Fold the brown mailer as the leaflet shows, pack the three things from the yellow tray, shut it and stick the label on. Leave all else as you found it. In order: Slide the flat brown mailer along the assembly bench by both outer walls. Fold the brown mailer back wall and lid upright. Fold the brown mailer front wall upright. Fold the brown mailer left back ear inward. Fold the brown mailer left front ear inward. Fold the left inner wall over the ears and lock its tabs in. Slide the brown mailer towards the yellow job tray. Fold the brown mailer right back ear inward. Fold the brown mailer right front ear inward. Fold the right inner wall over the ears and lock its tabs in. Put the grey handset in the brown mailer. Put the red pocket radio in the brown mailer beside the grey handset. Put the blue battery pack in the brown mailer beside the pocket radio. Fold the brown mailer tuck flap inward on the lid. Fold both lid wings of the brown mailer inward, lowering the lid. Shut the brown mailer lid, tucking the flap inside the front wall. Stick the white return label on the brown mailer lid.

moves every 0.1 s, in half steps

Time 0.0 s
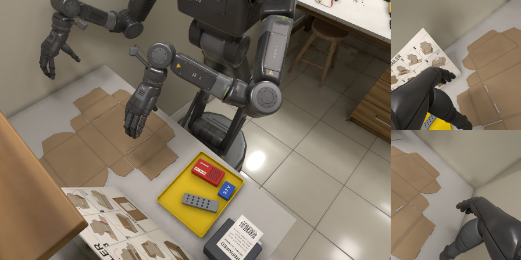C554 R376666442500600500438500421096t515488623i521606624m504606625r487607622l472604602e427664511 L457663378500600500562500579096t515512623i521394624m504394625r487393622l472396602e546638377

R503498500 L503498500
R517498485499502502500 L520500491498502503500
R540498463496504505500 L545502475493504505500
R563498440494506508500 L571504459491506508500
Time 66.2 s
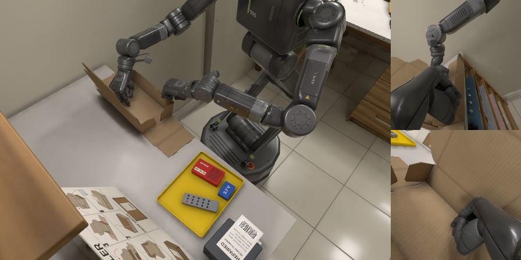C554 R430704432510598481457487411000t521544580i517551625m506543574r490540566l478539560e479670525 L475693429468594513578534447000t521456581i517453624m506457574r490460566l478461560e578659375

Ri500501500 L566494512i500499500
L584486493
Ri500500499 L582484486i500502500
L564488489
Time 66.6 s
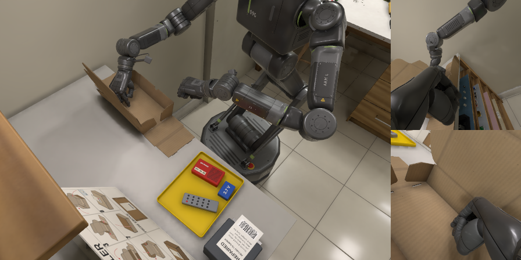C554 R430704432510598481457487411000t521544580i517551625m506543574r490540566l478539560e479670525 L492690429467594513578534447000t521456581i517453624m506457574r490460566l478461560e591658371

L536492496i500501500
Li500499501
hold
hold
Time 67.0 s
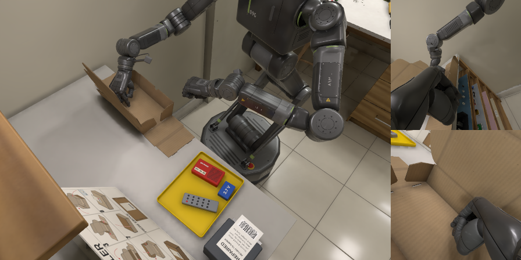C554 R430704432510598481457487411000t521544580i517551625m506543574r490540566l478539560e479670525 L495690429468594513578534447000t521456581i518453624m506457574r490460566l478461560e595657369

L498490476500488496500
L498482448500476489500
L499476429499468485500
Ri500499499 L498474425498466482500e504472484
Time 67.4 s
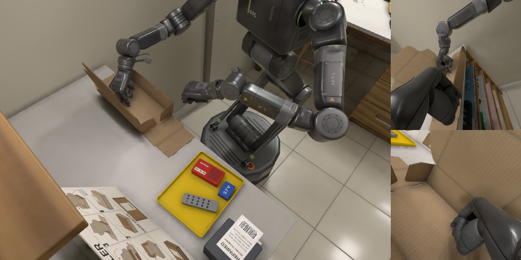C554 R430704431510598481457487411000t521544580i517551625m506543574r490540566l478539560e479670525 L495687418473596508588528461000t521456581i518453624m506457574r490460566l478461560e597655368

L498472420498464482500
L492472418500462483500
Ri500499499 L483482415499466485500
L467494411499472487500
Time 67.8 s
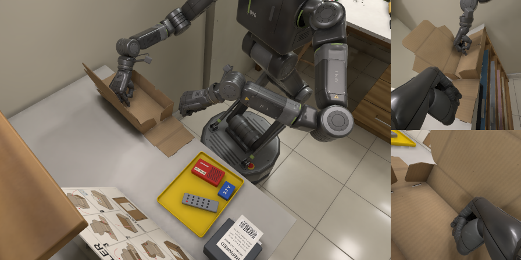C554 R430704431510598481457487411000t521544580i517551625m506543574r490540566l478539560e479670525 L493682399484599502597517485000t521456581i518453624m506457574r490460566l478461560e596650366

Ri500499499 L446512416499484491500
Ri500499499 L429526422
Ri500499499 L421536426
Ri500499499 L421536426
